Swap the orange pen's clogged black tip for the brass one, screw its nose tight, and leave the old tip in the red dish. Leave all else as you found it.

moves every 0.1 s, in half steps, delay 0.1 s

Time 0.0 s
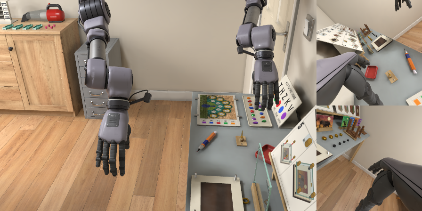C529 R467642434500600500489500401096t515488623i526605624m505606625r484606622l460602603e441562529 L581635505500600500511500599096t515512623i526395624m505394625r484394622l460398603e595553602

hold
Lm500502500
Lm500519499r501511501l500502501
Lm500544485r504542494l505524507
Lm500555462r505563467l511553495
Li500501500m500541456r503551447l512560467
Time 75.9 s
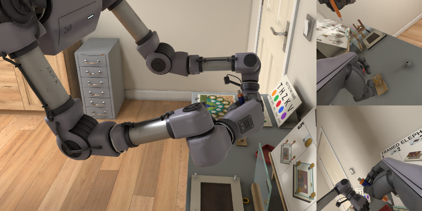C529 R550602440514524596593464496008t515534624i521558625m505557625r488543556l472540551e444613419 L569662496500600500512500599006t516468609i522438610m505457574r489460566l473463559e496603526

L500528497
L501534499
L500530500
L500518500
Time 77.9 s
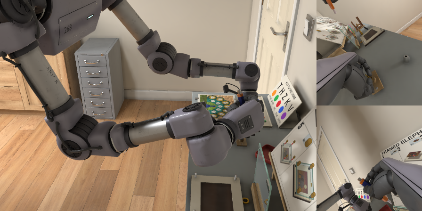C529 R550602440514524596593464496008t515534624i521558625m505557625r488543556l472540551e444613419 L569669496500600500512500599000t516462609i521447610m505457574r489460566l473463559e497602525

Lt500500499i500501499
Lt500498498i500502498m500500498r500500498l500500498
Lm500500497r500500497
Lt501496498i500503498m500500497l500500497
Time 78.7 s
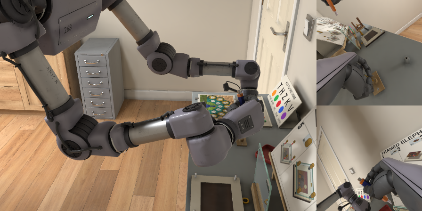C529 R550603440514524596593464496008t515534624i521558625m505557625r488543556l472540551e444613419 L569666496500600500512500599000t515462608i521448610m505456569r489460561l473462555e496603525

L500446500i500503498
L500442500l500499499
L500450500
L500462500
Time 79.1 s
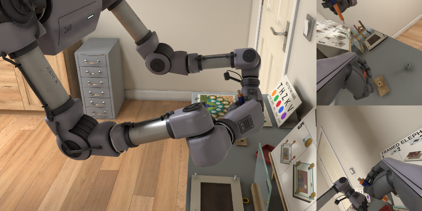C529 R550602440514524596593464496008t515534624i521558625m505557625r488543556l472540551e444613419 L569653496500600500512500599000t515462608i521448610m505456567r488459559l473461554e495604527

L500480500
hold
hold
hold
B496500500
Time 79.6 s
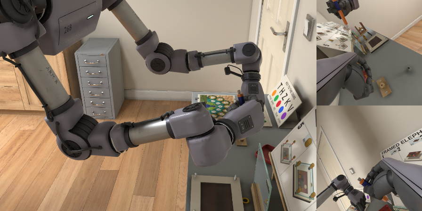C529 R550602440514524596593464496008t515534624i521558625m505557625r488543556l472540551e444613419 L569651496500600500512500599000t515462608i521448610m505456567r488459559l473461554e495604528

B485500500
B470500500
B456500500
B447500500
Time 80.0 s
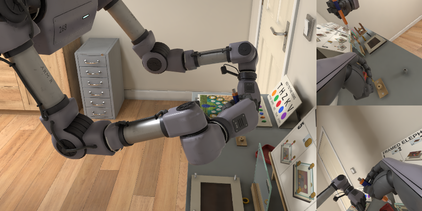C529 R539602443513524596593464496008t515534624i521558625m505557625r488543556l472540551e433613422 L558651499500600500512500599000t515462608i521448610m505456567r488459559l473461554e485604531

B444500501
B448499501
B456499500
B469500500
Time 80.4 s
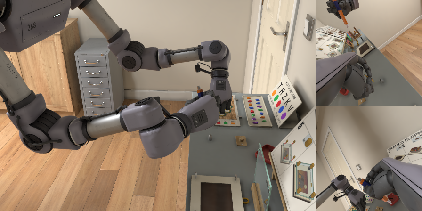C529 R516603450513524596593464496008t515534624i521558625m505557625r488543556l472540551e411613429 L535652506500600500512500599000t515462608i521448610m505456567r488459559l473461554e462604537

B484500500
hold
hold
hold
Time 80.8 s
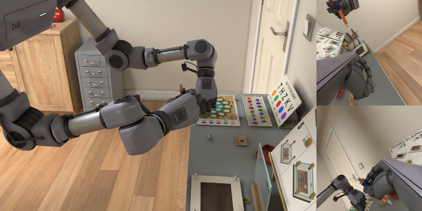C529 R513602451514524596593464496008t515534624i521558625m505557625r488543556l472540551e407613430 L532651507500600500512500599000t515462608i521448610m505456567r488459559l473461554e458604539

hold
hold
hold
R513508501501500499500 L504490487497498497500
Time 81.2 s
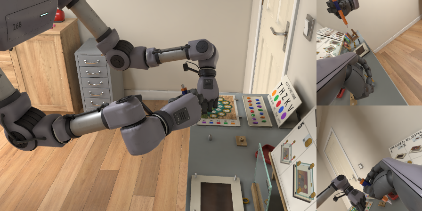C529 R513602451513524596593464496008t515534624i521558625m505557625r488543556l472540551e408613430 L532651507500600500512500599000t515462608i521448610m505456567r488459559l473461554e459604538

R527518504503500497500 L508478469494494494500
R547530506504502496500 L514462445491488492500
R562540510504504496500t503535483m500480488 L520446427487484488500
R567546511503506494500 L519434422483484486500
